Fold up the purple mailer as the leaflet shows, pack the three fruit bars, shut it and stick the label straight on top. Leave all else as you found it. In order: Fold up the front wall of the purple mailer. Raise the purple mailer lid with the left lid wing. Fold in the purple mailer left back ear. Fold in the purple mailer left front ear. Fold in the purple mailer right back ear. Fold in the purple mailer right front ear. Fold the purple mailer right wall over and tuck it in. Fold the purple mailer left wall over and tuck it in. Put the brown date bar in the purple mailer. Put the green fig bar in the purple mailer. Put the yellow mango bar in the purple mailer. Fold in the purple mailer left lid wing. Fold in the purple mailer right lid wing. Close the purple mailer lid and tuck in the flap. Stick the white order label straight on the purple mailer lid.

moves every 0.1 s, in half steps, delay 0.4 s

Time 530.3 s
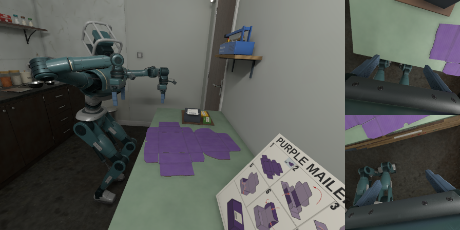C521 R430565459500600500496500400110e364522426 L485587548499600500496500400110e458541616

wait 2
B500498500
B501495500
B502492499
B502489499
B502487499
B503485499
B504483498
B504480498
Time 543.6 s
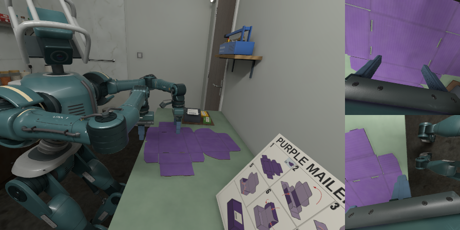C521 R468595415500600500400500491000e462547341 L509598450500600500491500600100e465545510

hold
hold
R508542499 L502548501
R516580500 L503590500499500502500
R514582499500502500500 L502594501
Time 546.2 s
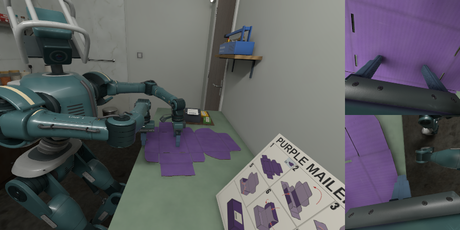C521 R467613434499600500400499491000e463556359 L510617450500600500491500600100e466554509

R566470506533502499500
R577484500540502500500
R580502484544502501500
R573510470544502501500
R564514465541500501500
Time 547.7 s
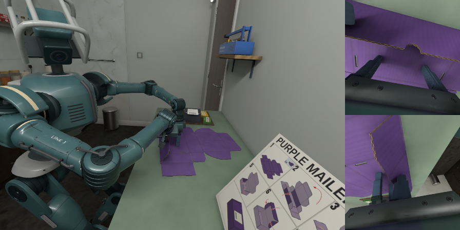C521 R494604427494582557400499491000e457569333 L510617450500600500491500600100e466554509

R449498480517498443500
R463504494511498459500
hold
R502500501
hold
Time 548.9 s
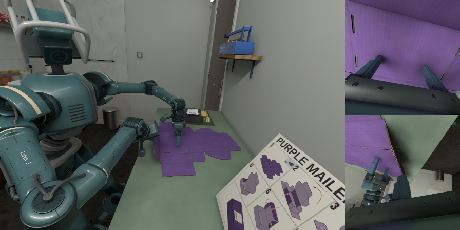C521 R480596417520565573407537493000e442575308 L510617450500600500491500600100e466554510

R504508495501498493500
R505510497500500494500
R510522503500500497500
R514532512
R515536523
R513532534
R509528545
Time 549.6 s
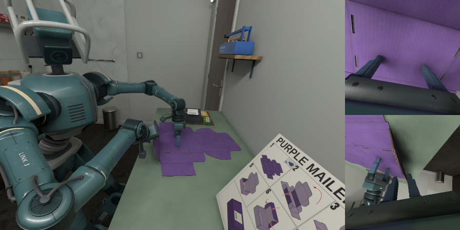C521 R481598417523564573409541492027e441576307 L510617450500600500491500600100e466554510

R506522545
R504512529
hold
hold
hold
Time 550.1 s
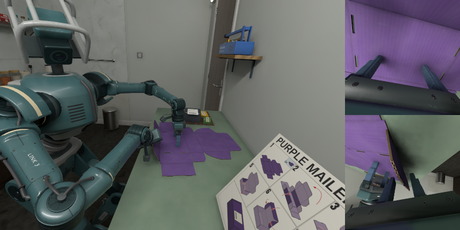C521 R484606423523564573410542492036e444580314 L510617450500600500491500600100e466554510

R502500501500500500464
hold
hold
hold
hold
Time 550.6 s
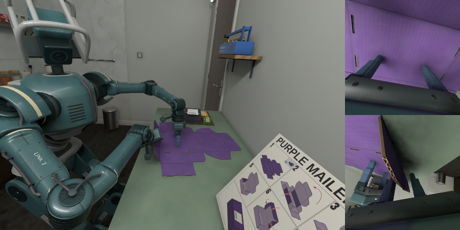C521 R484607427523564573410542492036e445581317 L510617450500600500491500600100e466554510

hold
hold
hold
hold
hold
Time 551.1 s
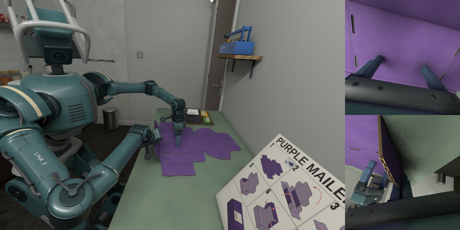C521 R484607427523564573410542492003e445581317 L510617450500600500491500600100e466554510

L496488502499500502460
L496456502499500502460
R500500497 L503416500498500499462e500460503
R498498493504500501500 L505394497497500500500
R495494478513502500500 L498388490482506500500
R493490462520504501500 L486394486463514500500
R487484447521506503500 L480404483446518499500
R485486437523506504500 L487418484432518500500
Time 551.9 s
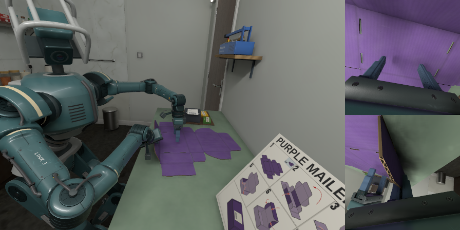C521 R484607427523564573410542492003e445581317 L510609450500600500491500600076e465550510

R485488432524508502500 L521440491426510500500
R484492429521508503500 L560454504425500502500
R483496428520508504500 L587474511431494501500
R483498428520508504500 L599490513438492499500
R481502426519508506500 L596510511446490499500
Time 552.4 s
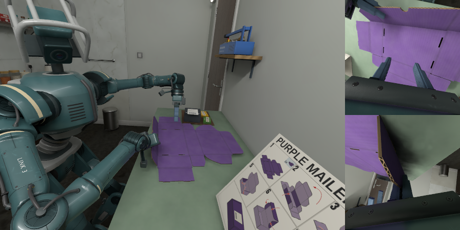C521 R482604417525553581409542500003e435582305 L507583446499593464502536593056e458546520

R480504425515510507500 L587526511451490495500
R480506425510510506500 L579542509458488493500
R480506431507508504500 L573552510465486491500
R487506457 L566560509472486492500
R494506482 L556564508478488492500
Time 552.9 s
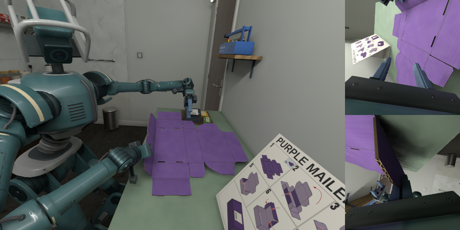C521 R478601398529540587410542511004e416579290 L528577449502557418499582557056e458557520

L533544504488492495500
L513518500
hold
hold
R498508499503504505500 L507506480497496500500
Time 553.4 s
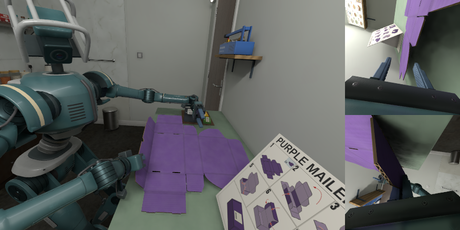C521 R474600385533537587411542516004e403575284 L545590452514529405501595530056e463569508

L512514458496494499500
L514520444
L513518445
L513516445
L511514444
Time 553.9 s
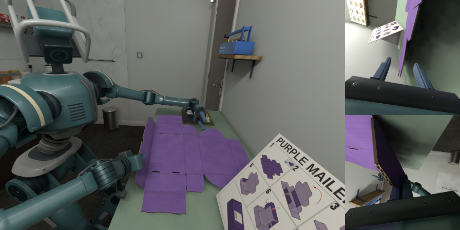C521 R474600385533537587411542516004e403575284 L548592451517527405501596528056e464571506

L508514444
L507512448
L504508467
L503502487
hold
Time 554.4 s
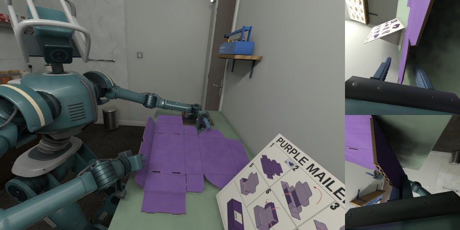C521 R474600385533537587411542517004e403575284 L551597436518526405501596526056e467573498

hold
L500500500499500502460
L500500500499500502460
L500502500500500500460
L500502500500500500460
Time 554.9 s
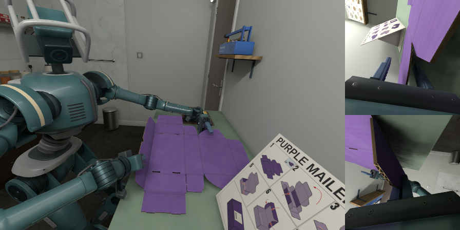C521 R474600385533537587411541517004e403575284 L552599429518526405501596526056e469574494

L500500500500500500467
hold
L501500498
hold
hold
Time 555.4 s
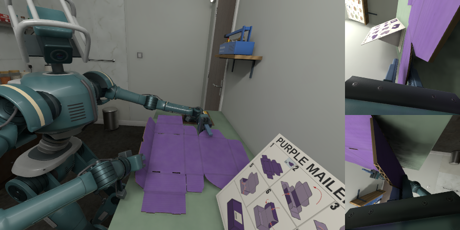C521 R474600385533537587411541517004e403575284 L552599429518525405500597526019e469574494

hold
L498486496500504487500
L498472493501508472500
R499508502 L495464490500510460500
R499508502500502506500 L492466491496512455500
R499510504495500506500 L485468493492514448500
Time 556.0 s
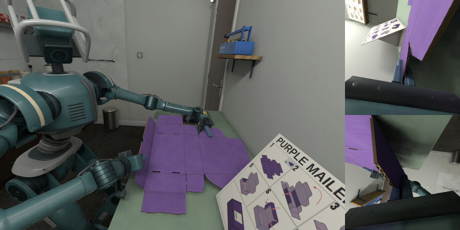C521 R474600385534537587411542517004e403575284 L552599429518525405500597526003e469574494

R498512509490500505500 L478470495488514443500
R498514512489502504500 L473476498489514446500
R498512512489504504500 L470480501487512450500e487522512
R501512511487504502500e521494503 L462484504486512449500e483526517
R502510510486502501500 L457488508486512446500
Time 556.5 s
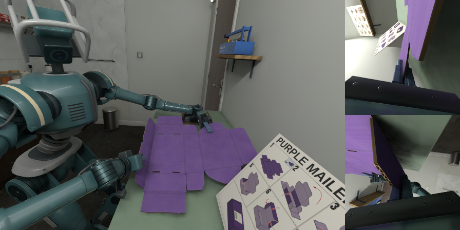C521 R474601385533540586410541515004e404574284 L550590427517517403535591522003e468575495

R505510510486504501500 L447494510486510446500
R506510508483504499500 L441502510486510446500
R508510509483504496500 L436508514486508449500
R511508509483502496500 L433512514488508453500
R509504505488502495500 L430508508492508454500
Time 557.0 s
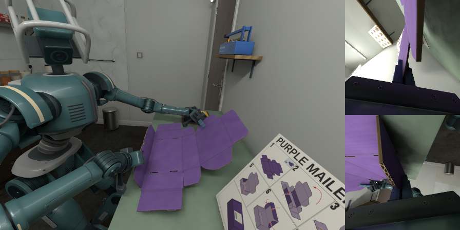C521 R473605388531553579409540508003e410573285 L542584428512497401575566507003e463582499

R506504502 L431500501495506454500
L433496498496502455500
L433498498498502459500
L433504498498502462500
L433510498497502463500
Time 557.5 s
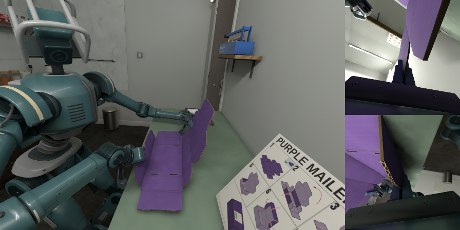C521 R473607390531563571409541504003e415574287 L527584432502481402597525497003e454592504

L436518498499502465500
L439522498499502465500
L444528497499504467500
L450530497499504470500
L459532496499502476500
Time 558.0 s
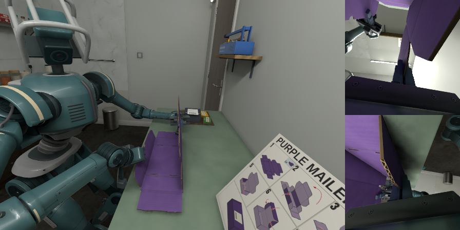C521 R473607390532563571409541504003e415574287 L511584433495480402599486497003e443597510

L465530494500502482500e481508507
L478524495501502490500
L490516494
L502506494501502508500
L514496493503502518500
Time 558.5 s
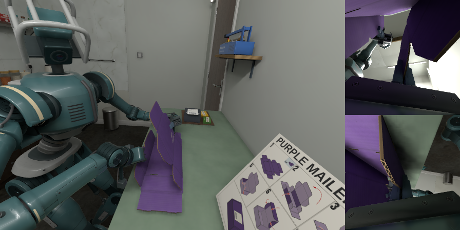C521 R473607390532563571409541504003e415574287 L498589434488481402589455498003e435602513

L536482491503502534500
L557470491503502549500
L573470491502502565500
L582478491505502575500
L586488492503502576500
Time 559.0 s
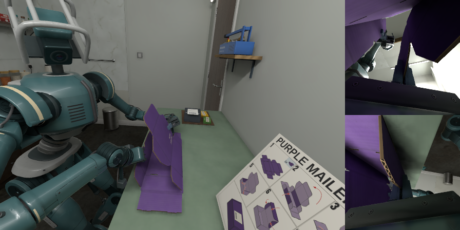C521 R473607389532563571409541504003e415574287 L497590434487482403588452497003e434602513

L586498492503500574500
L582508493503500571500
L575514493504500564500
L548512493502500541500
hold
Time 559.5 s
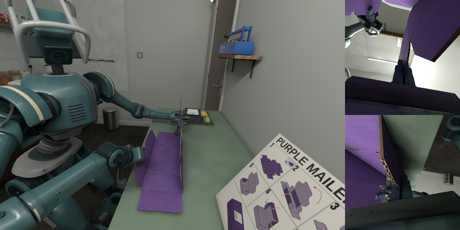C521 R474607389532563570409541505003e416574287 L515584433496480402600503496003e446596509

hold
hold
R507502501497498510500 L501502498499500504533
R510500501497498521500
R511500499498500527500 L502502501500500503500
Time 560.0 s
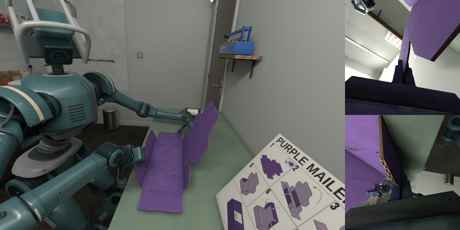C521 R474607390533563570409542505003e416574287 L530586432504482402590543496003e455591503

R511500499498500527500 L500502506507502501500
R511502499498500527500 L501504524523510498500
R511502499498500527500 L502506547538518498500
R510502501497502529500 L504506564543520499500
R510502501498502527500 L504506569540518500500
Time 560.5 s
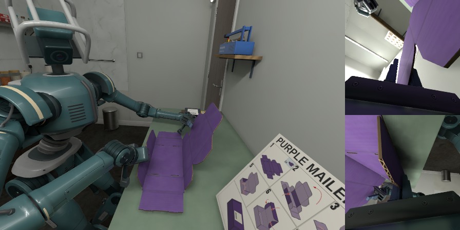C521 R475607390524566571405530504003e419573289 L530586432504482402590544496027e455591503

R506502500499500517500 L504506572531516500500
R503502500498500506500 L505508575527514499500
L503516568526514482500
L505522556525518461500
L506528542522520443500
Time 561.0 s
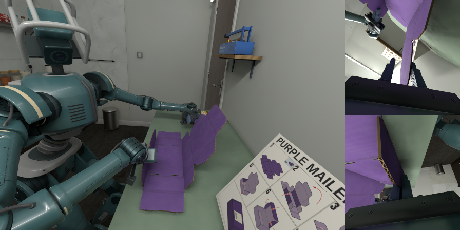C521 R478606390507570571400506504003e426573293 L530587444491511401590544496036e461579506

L508532525519522435500
L508534515514522431500
L508532509510522430500
L506532505508522428500
L506528502506520431500
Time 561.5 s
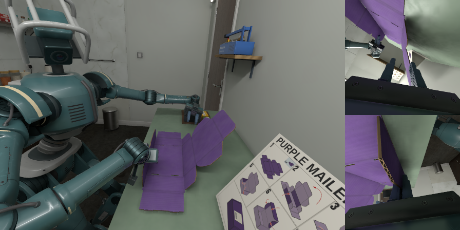C521 R478606390505570572400504504003e427573293 L531592460483536408597523491036e466569505

L504518501502512457500
L502506501500504484500
hold
L500500500
L500502500502500501464
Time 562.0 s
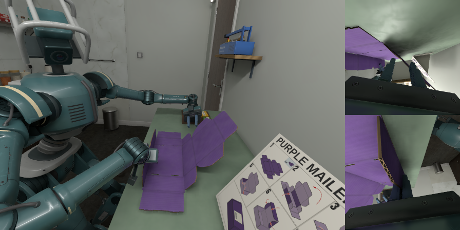C521 R478606390505570572400504504003e427574293 L533600462494552415589464472036e461571511

L500512500507504495500
L497526497512508486500
L492552491522520471500
L486568480528530461500
L481548452520528464500
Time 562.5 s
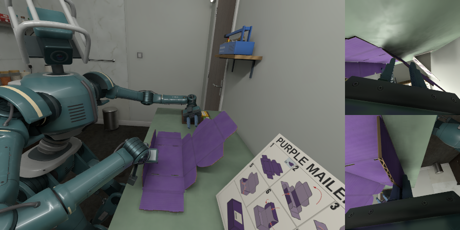C521 R478606390505570572400504504003e427574293 L533601463496553415586458470032e460572511

L473518433505520473500
L449498446498520472500e463510537
L424492472499520465500
L420482477504512459500
L433480459506502456500
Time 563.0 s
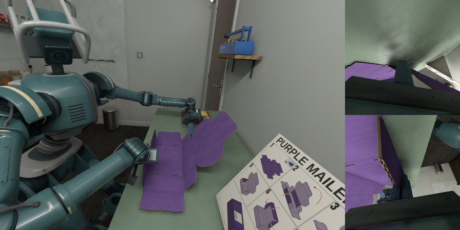C521 R478606390505570572400504504003e427573293 L530612458497567426566446448000e459575512

L456472441512486455500
L469478432518472463500
L485490425517462480500
L504502427514456496500
L522516443507460504500
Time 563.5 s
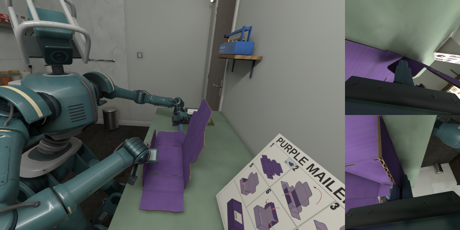C521 R478606390505570571400504504003e427573293 L515609447512568428538430440000e445575526

L528520461505470504500
L509504492502490501500
L481484516498512499500
L449488541497530497500
L426506553496542499500
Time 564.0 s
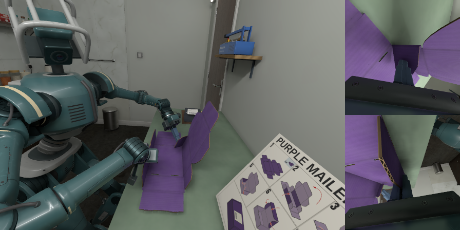C521 R478606390505570571400504504003e427573293 L513607430542573447546432443000e449576522

L417526563496550499500
L419534568497554497500
L438526579497558497500
L457508587498560499500
L461496593497552500500
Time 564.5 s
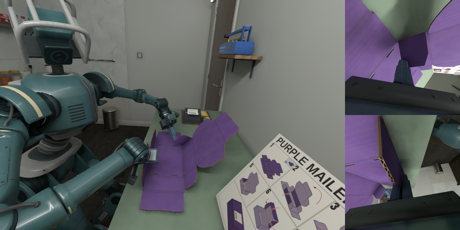C521 R478606390505570571400504504003e427573293 L505607435536573441538431438000e443572528

L450496596499536502500
L431498584500520500500
L411500553
L414504503
L438506452
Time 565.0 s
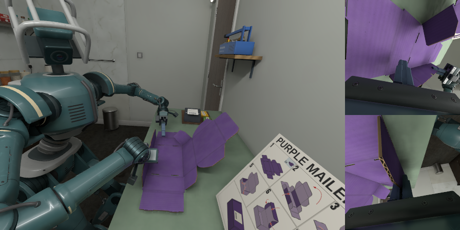C521 R478606390505570571400504504003e427573293 L490612455504571429504429430000e428564539

L479506429
L520502433
L554500452
L574498469
L576496470
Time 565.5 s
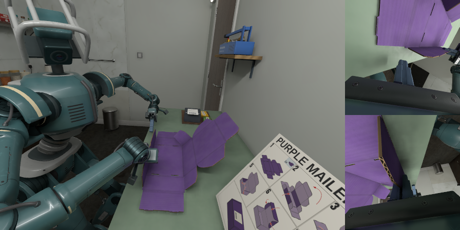C521 R478606390506570571400504504003e427573293 L471612463498571429498429429000e415549544

L568496458500500500500e565548461
L549498439e562542458
L531498429e556534459
L508500428
L487500431
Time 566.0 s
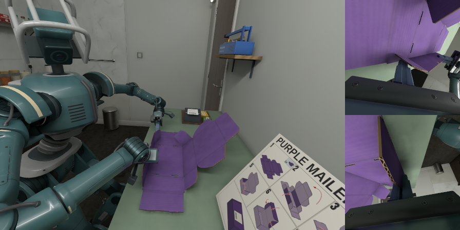C521 R478606390506570571400504505003e427573293 L483612450498571429498429429000e428566538

L467500443
L456500460
L463500476
L479502490
R500502500
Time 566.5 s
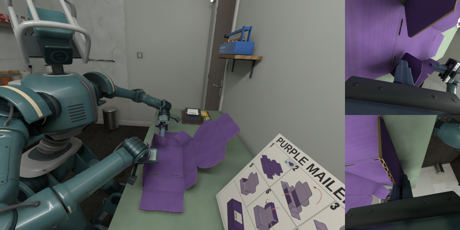C521 R478606390506570571400504505003e427573293 L489612433498571429498429429000e441574529

L497502500
hold
L511496509500502500540
L532490524500502500540
L548472539510500501540
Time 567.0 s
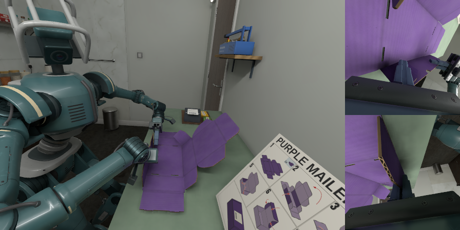C521 R478606390505570571400504503003e427573293 L482612427498570429498429430000e441575528

L549450541528500501540
L547434535547500501500
L549432526562500501500
L557436520571502503500
L564440515572504508500e605426389
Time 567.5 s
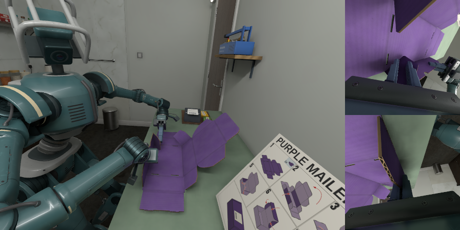C521 R478606390505570571400504503003e427573293 L489608433497574433498433426024e442573528

L569452506563504512500e585414391
Re498500499 L572472498546502510500e562418400
L559490495529500506500e537444429
L531500498e517474465
hold
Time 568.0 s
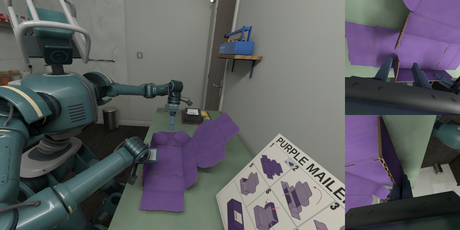C521 R478606390505571571400504504003e427573293 L503591439492598482497482402050e464560511

L502502501
hold
L500510506500500500500
L501528517500500503500e497498513
L500544518e495502515
